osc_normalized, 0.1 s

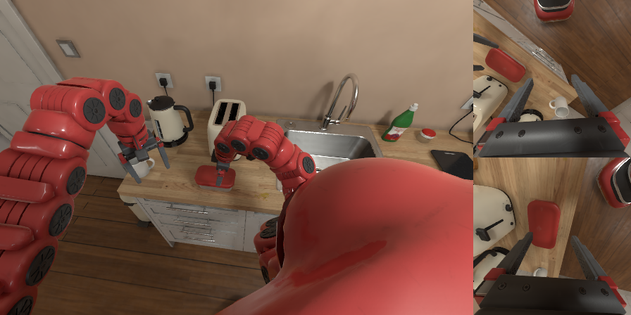R 539 -276 157, 27 1 -96, -69 70 -18, 80. L 590 -71 275, 0 0 -100, 0 100 0, 80. Camera 146 -49 764, 52 -40 -76, -61 -79 0

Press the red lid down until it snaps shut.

[-0.002, -0.003, 0.001, -0.004, -0.006, 0.004, -1.00, 0.000, -0.001, 0.000, 0.000, 0.000, 0.000, -1.00]
